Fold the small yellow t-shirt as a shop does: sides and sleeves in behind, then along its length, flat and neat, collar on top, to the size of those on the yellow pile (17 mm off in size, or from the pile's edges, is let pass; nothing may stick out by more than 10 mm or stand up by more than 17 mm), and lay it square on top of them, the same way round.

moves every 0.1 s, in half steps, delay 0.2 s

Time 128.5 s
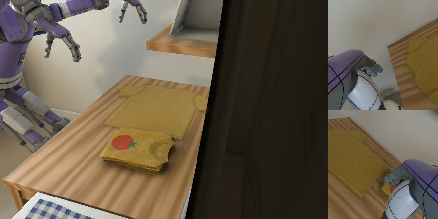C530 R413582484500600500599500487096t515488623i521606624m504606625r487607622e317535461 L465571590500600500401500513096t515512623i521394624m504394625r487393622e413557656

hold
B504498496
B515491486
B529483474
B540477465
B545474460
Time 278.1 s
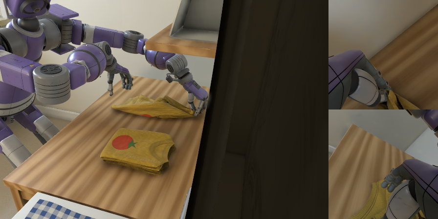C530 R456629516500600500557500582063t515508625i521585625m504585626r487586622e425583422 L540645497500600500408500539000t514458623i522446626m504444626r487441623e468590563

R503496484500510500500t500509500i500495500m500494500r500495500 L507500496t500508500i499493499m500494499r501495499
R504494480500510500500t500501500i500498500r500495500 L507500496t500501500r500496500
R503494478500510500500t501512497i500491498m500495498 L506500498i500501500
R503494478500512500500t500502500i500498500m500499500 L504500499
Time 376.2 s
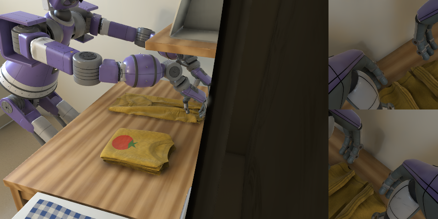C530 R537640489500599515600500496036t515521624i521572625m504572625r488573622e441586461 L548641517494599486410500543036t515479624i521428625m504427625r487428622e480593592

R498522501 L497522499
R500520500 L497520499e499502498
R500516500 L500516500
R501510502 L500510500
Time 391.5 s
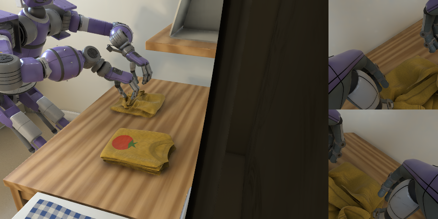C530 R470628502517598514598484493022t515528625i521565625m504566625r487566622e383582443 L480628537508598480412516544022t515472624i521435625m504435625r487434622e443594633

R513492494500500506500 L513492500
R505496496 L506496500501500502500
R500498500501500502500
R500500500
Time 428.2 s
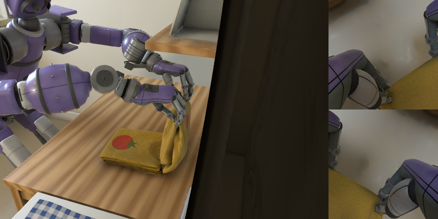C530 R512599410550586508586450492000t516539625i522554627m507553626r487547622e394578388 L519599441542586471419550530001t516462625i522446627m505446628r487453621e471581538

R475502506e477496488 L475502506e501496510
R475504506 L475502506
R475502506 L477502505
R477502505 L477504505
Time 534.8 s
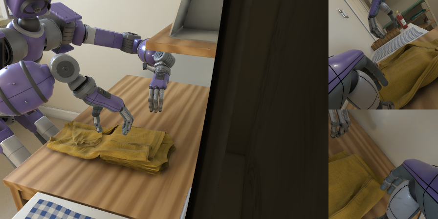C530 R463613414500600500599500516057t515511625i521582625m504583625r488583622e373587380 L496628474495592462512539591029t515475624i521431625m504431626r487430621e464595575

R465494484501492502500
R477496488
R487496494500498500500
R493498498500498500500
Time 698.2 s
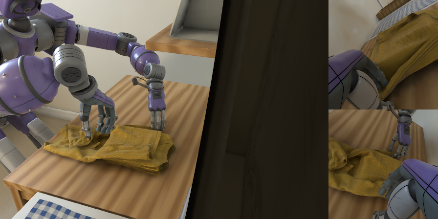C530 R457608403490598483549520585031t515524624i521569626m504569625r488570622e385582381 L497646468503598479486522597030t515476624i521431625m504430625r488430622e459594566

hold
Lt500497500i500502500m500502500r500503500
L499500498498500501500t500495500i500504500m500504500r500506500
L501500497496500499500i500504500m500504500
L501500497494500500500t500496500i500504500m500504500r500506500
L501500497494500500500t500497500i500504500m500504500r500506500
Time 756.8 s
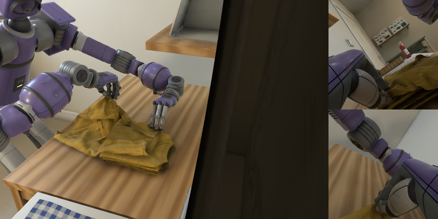C530 R453620482514594532557466575000t515539625i522549625m505548626r488547622e391605392 L497636455478573436524568569000t515463625i522448626m504449627r487453621e458607543

R505510522 L504498507
R505512523 L504498507
R505512523 L504496507
R505512523 L502496508
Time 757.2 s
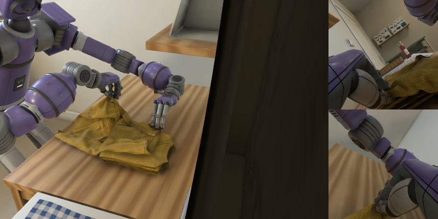C530 R454622487514594532557466575000t515539625i522549625m505548626r488547622e394607395 L498636456478573436524568569000t515463625i522448626m504449627r487453621e459607543

R505512522 L502498508
R505510522 L504498507
R504510520 L504498507
R505510517 L502498508
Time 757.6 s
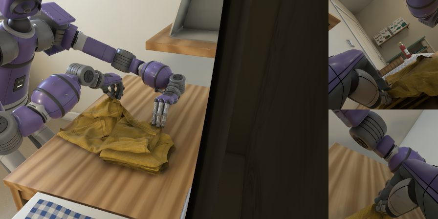C530 R455625492514594532557466575000t515539625i522549625m505548626r488547622e397609399 L499635458478573436524568569000t515463625i522449626m504449627r487453621e459607544

R503508516 L502498506
R502506514 L503498503
R502504508 L503498503
R502502506 L501500502
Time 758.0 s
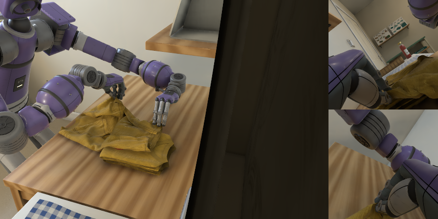C530 R456627496514594532557466575000t515539625i522549625m505548626r488547622e398611402 L499635459478573436524568569000t515463625i522448626m504449627r487453621e459606545

hold
hold
hold
hold
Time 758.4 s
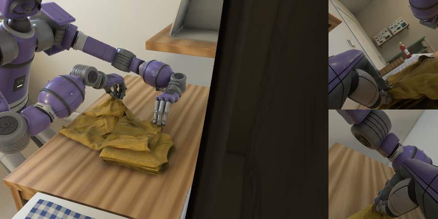C530 R457627497514594532557466575000t515539625i522549625m505548626r488547622e399611402 L499635460478573436524568569000t515463625i522448626m504449627r487453621e459606545

hold
B500502500
B499507500
B499513500
B499519500
B499524500
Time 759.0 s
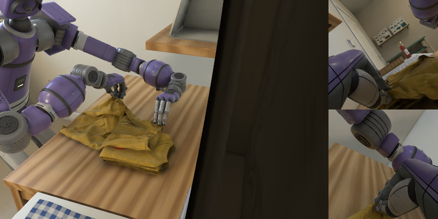C530 R457627499514594532557466575000t515539625i522549625m505548626r488547622e399611405 L500635462478573436524568569000t515463625i522448626m504449627r487453621e460606547

B498529500
B498532500
B498534500
B498535500
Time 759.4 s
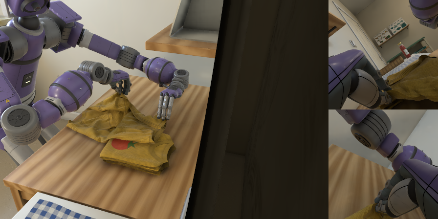C530 R461627511514594532557466575000t515539625i522549625m505548626r488547622e404611416 L504635474478573436524568569000t515463625i522448626m504449627r487453621e464606559

B497535500
Lt505458478 B497534499
B498533499
B498530500
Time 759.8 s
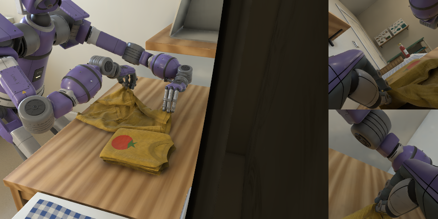C530 R466627525514594532557466575000t515539625i522549625m505548626r488547622e408611431 L509635488478573436524568569000t515463625i522448626m504449627r487453621e469606573

B498526500
B499521500
R499500498 B499516500
B500510500
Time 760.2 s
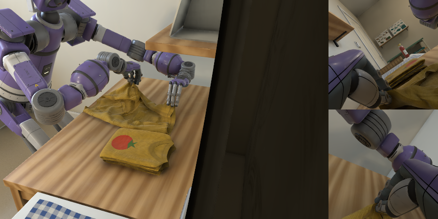C530 R470627536514594532557466575000t515539625i522549625m505548626r488547622e412611442 L513635499478573436524568569000t515463625i522448626m504449627r487453621e472606584

B500504500
hold
hold
hold
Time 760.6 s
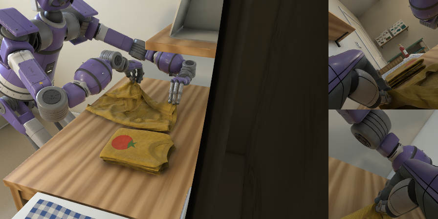C530 R471627538514594532557466575000t515539625i522549625m505548626r488547622e413611444 L514635501478573436524568569000t515463625i522448626m504449627r487453621e473606587

hold
hold
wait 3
Lm502515492 B502504500
B507511500
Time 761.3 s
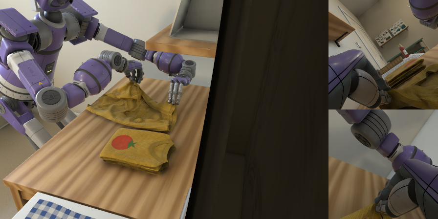C530 R471627538514594532557466575000t515539625i522549625m505548626r488547622e413611444 L514635501478573436524568569000t515463625i522448626m504449627r487453621e473606587

B511519500
B514524500
B513524500
B510518500
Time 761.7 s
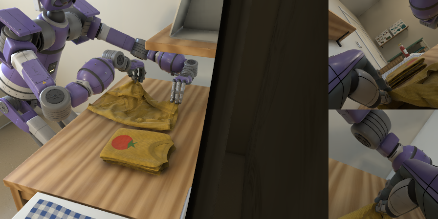C530 R476627542514594532557466575000t515539625i522549625m505548626r488547622e420611449 L519635505478573436524568569000t515462625i522449626m502451626r487453621e480606592

B505509500
hold
hold
hold
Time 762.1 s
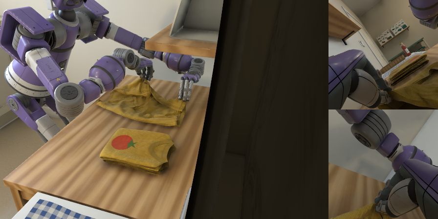C530 R483627547514594532557466575000t515539625i522549625m505548626r488547622e424611453 L526635510477573436524568569000t515462625i522449626m502451626r487453621e485606595

hold
hold
hold
hold
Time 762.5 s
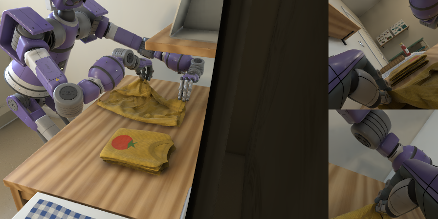C530 R482627547514594532557466575000t515539625i522549625m505548626r488547622e424611452 L525635510478573436524568569000t515462625i522449626m502451626r487453621e484606595

L501502502
hold
L503502503502498499500
L504504505
L502506506502500499500
L502506506504500499500
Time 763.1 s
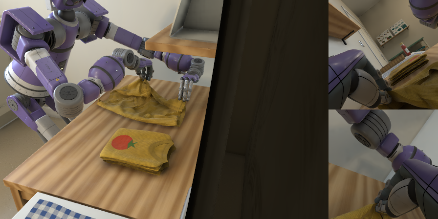C530 R482627547514594532557466575000t515539625i522549625m505548626r488547622e424611452 L525635510478574436523567570000t515462625i522449626m502451626r487453621e484606596

L504506505504498499500
L504506507504498499500
L504508507504498499500
L505508509
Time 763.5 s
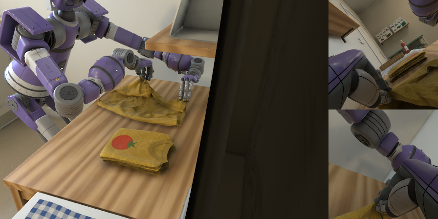C530 R482627547514594532557466575000t515539625i522549625m505548626r488547622e424611452 L526637512479575438523566572000t515462625i522449626m502451626r487453621e484606596

L505508509504498499500
L507508508504498499500
L505508509504498499500
L505508509504498499500
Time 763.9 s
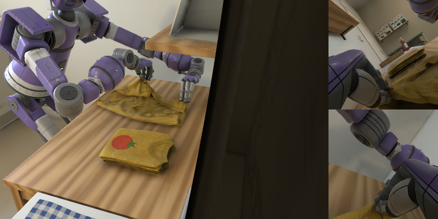C530 R482627547514594532557466575000t515539625i522549625m505548626r488547622e424611452 L527638513481577439523564574000t515462625i522449626m502451626r487453621e484606597

L505508509504498499500
L505508509504498499500
L505508509504498499500
L505508509504498499500
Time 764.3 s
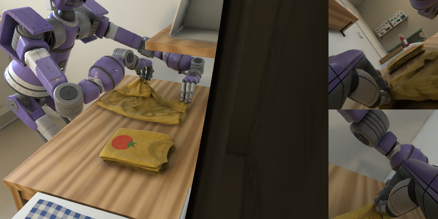C530 R482627547514594532557466575000t515539625i522549625m505548626r488547622e424611452 L528640516482579441522561576000t515462625i522449626m502451626r487453621e484606598

L506508506504496499500
L504506507504498499500
L504506507504498499500
L504506507
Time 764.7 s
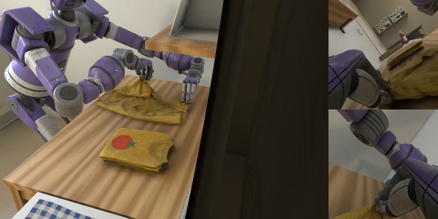C530 R482627547514594532557466575000t515539625i522549625m505548626r488547622e424611452 L530642517484581443521559578000t515462625i522449626m502451626r487453621e484606599

L504506505502498499500
L504504505
L501504504502500499500
L501502502502500499500
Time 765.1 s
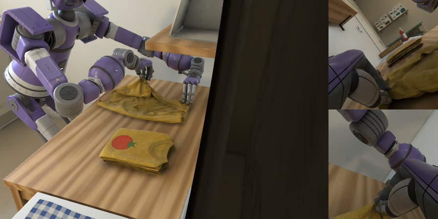C530 R482627547514594532557466575000t515539625i522549625m505548626r488547622e424611452 L530643519485582445521557579000t515462625i522449626m502451626r487453621e484606600

hold
hold
hold
R501502502
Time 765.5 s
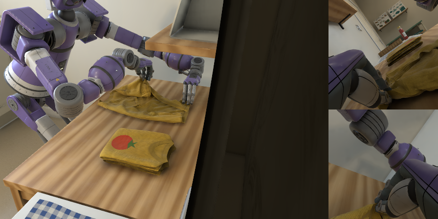C530 R482627547514594532557466575000t515539625i522549625m505548626r488547622e424611452 L531644519485582445521557580000t515462625i522449626m502451626r487453621e484606600

R501504504
R502506508498500501500
R505510509
R506512511499500503500
R505514515499500503500
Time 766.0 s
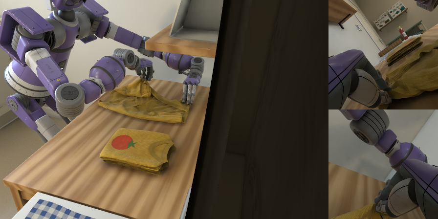C530 R483629548514594531557467575000t515539625i522549625m505548626r488547622e425612454 L531643519485582445521557580000t515462625i522449626m502451626r487453621e484606600

R505514517496500501500
R507516515496500501500
R507516515499500503500
R507518515497500503500
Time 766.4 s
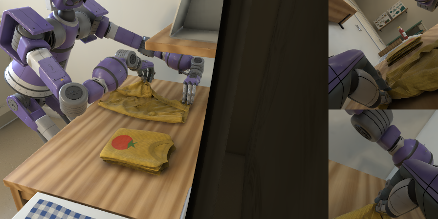C530 R484632551513595529557469576000t515539625i522549625m505548626r488547622e427613457 L531643519485582445521557580000t515462625i522449626m502451626r487453621e484606600

R507516515
R506516513496500501500 L501500502
R506516511497500503500
R506514511497500503500
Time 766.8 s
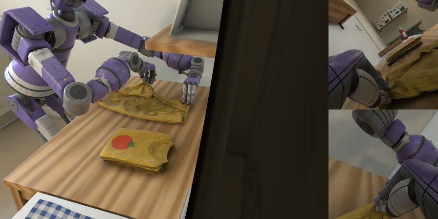C530 R485635554511596527558472577000t515539625i522549625m505548626r488547622e429614460 L531643519485582445521557580000t515462625i522449626m502451626r487453621e484606600

R506516511495500504500
R506516511495500504500
R506518511495500504500
R506518511493500504500
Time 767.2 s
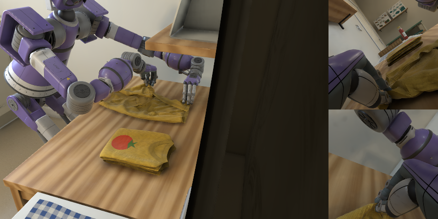C530 R486639557508597524559476577000t515539625i522549625m505548626r488547622e431614464 L531643519485582445521557580000t515462625i522449626m502451626r487453621e484606600

R506516511493500504500
R505514509495500504500
R504514507495500504500
R502512508
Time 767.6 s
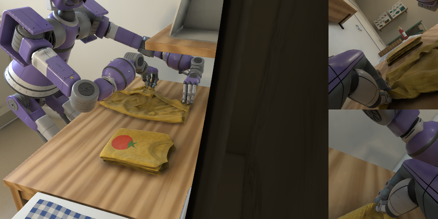C530 R487643559505598519559482578000t515539625i522549625m505548626r488547622e434614467 L531644519485582445521557580000t515462625i522449626m502451626r487453621e484606600

R502508506497502503500
R501504502
R503502501
hold
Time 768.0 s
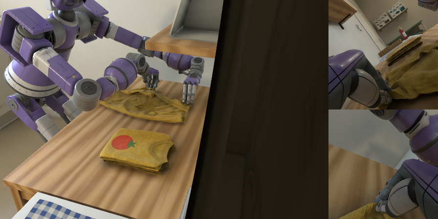C530 R488645560503599517560485578000t515539625i522549625m505548626r488547622e435614469 L531643519485582445521557580000t515462625i522449626m502451626r487453621e484606600

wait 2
Rt505535482i497480490m500490494r499502500
Rt502516492i499499498m499502497r499509501
R500500500498500501500t500493499i499513500m498516500r499521502
R500498500t500484500i499519500m497518499r500516500
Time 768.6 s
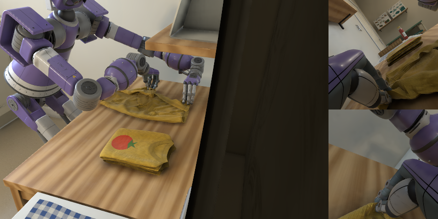C530 R488645560503599517560485578000t515539625i522549625m507549626r487548621e435614469 L531643519485582445521557580000t515462625i522449626m502451626r487453621e484606600

R500498500499498503500t501481501i499518499m498518500r501509499
R500498500499500503500t500487501i500511500m499510500r501506499
R500498500496500501500t500496500i500504500m500503500
R500496500r500504500
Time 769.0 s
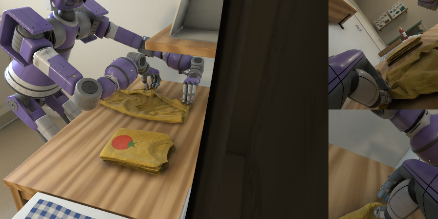C530 R488644560502599516560487579028t515526624i521568625m504568625r487565622e436613470 L531643519485582445521557580000t515462625i522449626m502451626r487453621e484606600

R500496500i500499500m500499500
R500492500501500502500
R500488500499500503500
R500486500
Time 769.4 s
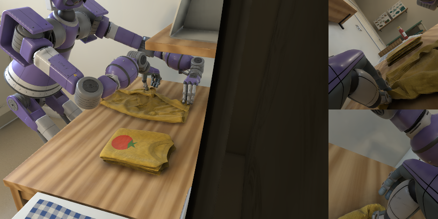C530 R488644560501599514560488579031t515524624i521570625m504569625r488570622e436612470 L531644519485582445521557580000t515462625i522449626m502451626r487453621e484606600

R501484502
R501482502
R500480500
R499478498498500501500
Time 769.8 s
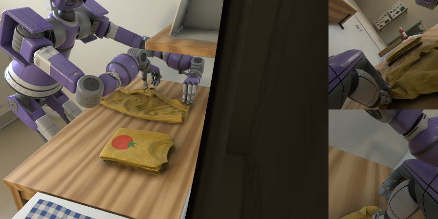C530 R488640560500599513560489579031t515524624i521569625m504569625r488570622e438610470 L531643519485582445521557580000t515462625i522449626m502451626r487453621e484606600

R499476496497500503500
R499474490497500503500
R498470480497502503500
R497466472497502503500e504470480
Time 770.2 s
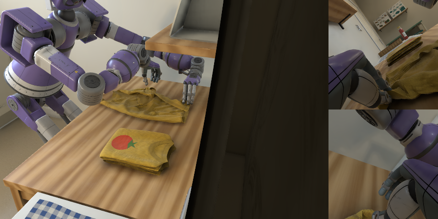C530 R488635559499599512560491579031t515524624i521569625m504569625r488570622e439607470 L531643519485582445521557580000t515462625i522449626m502451626r487453621e484606600

R495464464495502504500
R495462458495502504500
R494464456495502504500
R493468452495502504500
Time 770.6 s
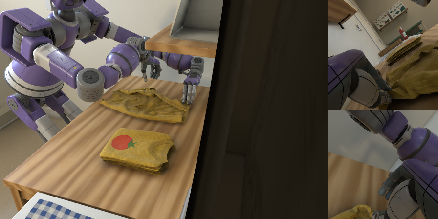C530 R487628552497600509562495579031t515524624i521569625m504569625r488570622e439601465 L531643519485582445521557580000t515462625i522449626m502451626r487453621e484606600

R492476454495502504500
R494480454495500504500
R494486454497500503500
R491490452497500503500
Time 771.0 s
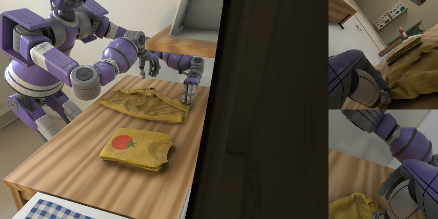C530 R485622542495600505563499578031t515524624i521569625m504569625r488570622e437597458 L531643519485582445521557580000t515462625i522449626m502451626r487453621e484606600

R490494449497500503500
R488494443496500501500
R487494439496500501500
R486494437494500502500
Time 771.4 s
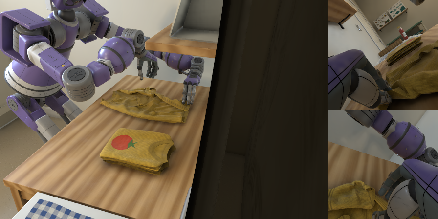C530 R483619531493600503563502578031t515524624i521569625m504569625r488570622e431596451 L531644519485582445521557580000t515462625i522449626m502451626r487453621e484606600

R487494433494500502500
R484494432496500501500
R484494430496500501500e459486463
R483494428494500502500e457484463
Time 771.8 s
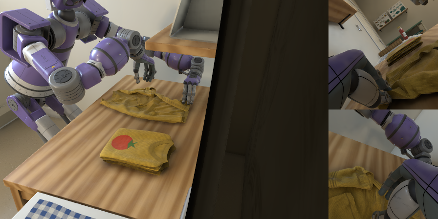C530 R480618516492600500563505578031t515524624i521569625m504569625r488570622e424595443 L531643519485582445521557580000t515462625i522449626m502451626r487453621e484606600

R484496432494500502500e459488469
R484496432496500499500
R486496435496500499500
R486498437496500501500
